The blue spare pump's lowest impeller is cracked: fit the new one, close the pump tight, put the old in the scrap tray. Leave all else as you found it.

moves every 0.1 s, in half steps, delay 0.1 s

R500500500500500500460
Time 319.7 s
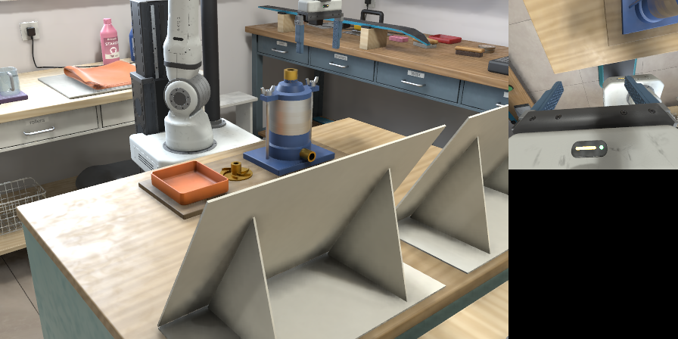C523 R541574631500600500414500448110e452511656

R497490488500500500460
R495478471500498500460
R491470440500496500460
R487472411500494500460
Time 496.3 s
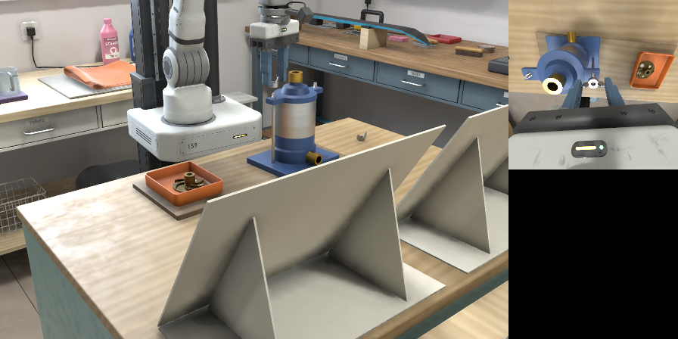C523 R509578558500600500432500427039e463493634

R500516500
R500514500
R500512500
R500508500
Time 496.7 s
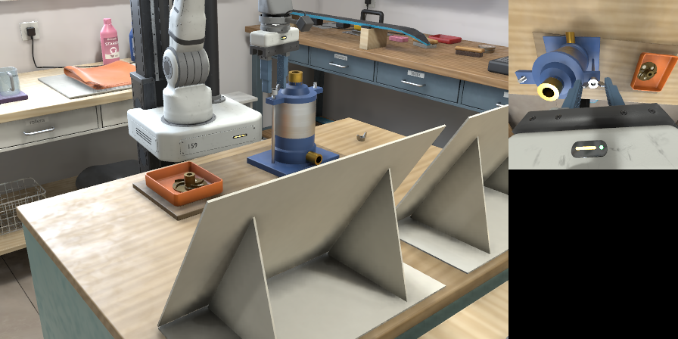C523 R509582558500600500432500427039e463493633

hold
hold
R500502500500546500500
R500502500500584500500
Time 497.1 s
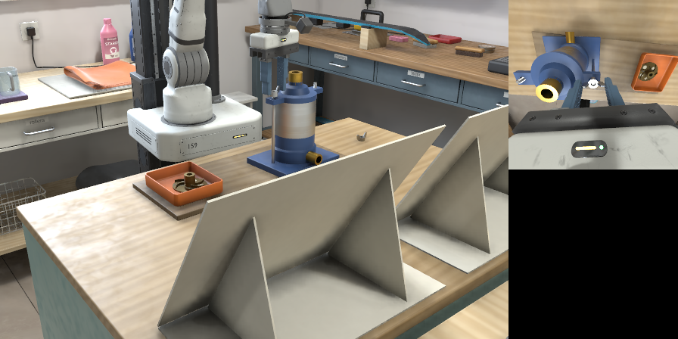C523 R509583558500600500431500428039e464493632

R500502500500572500500
R500502500500532500500
hold
hold
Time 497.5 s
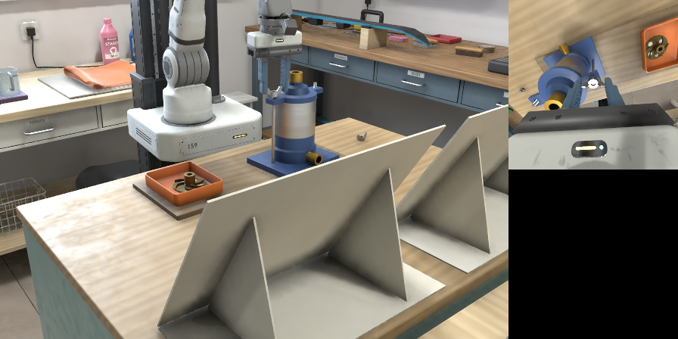C523 R509583558500600500408500460039e464493633

R500502500500500500510
hold
hold
R500502500
R500500500500496500500
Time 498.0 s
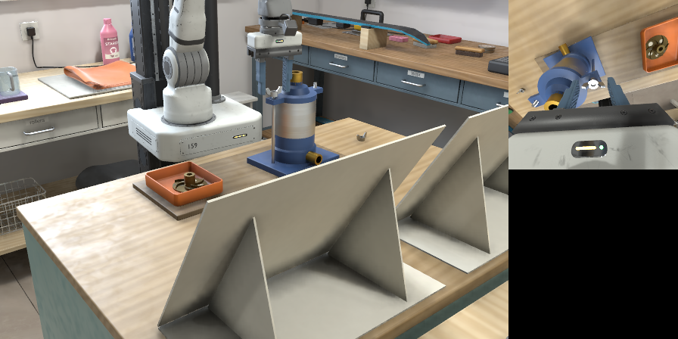C523 R509583558500600500408500460049e464493632

R500500500500470500500
R500500500500440500500
R500500500500424500500
R500498500500426500500
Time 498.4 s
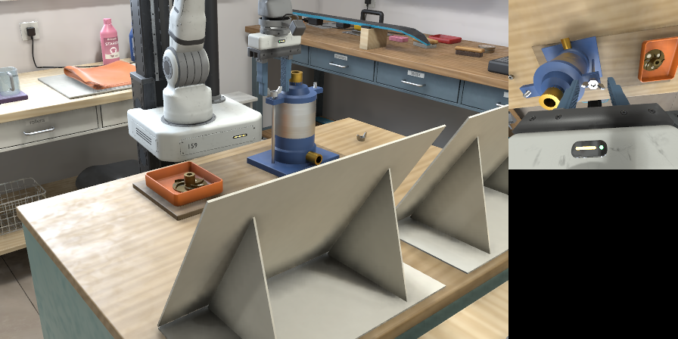C523 R509583558500600500427500432049e464493632

R500498500500452500500
R500500500500480500500
hold
hold
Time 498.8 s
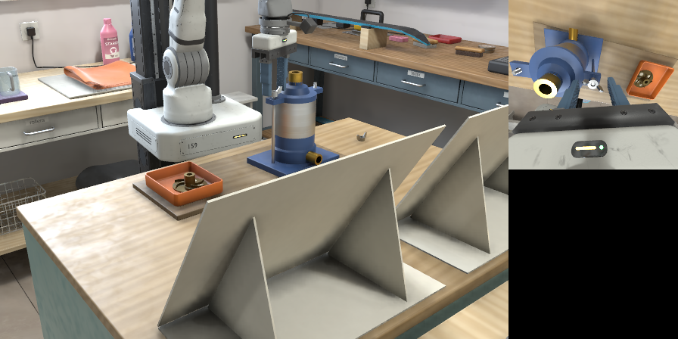C523 R509583558500600500443500418049e464493632

hold
R507500472
R512502446
R499504436
R474504450
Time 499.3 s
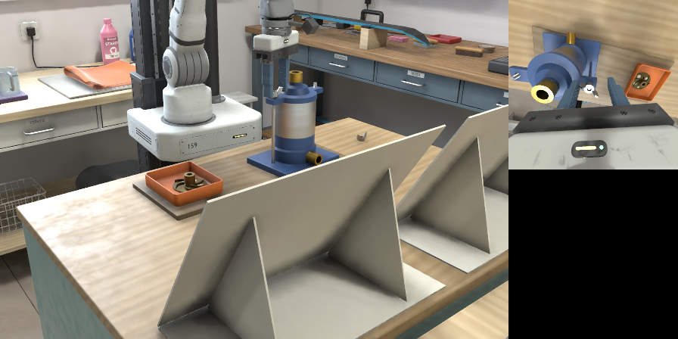C523 R511583551500600500443500418049e466496626

R449500482
R442500508
R450500535
R469498552
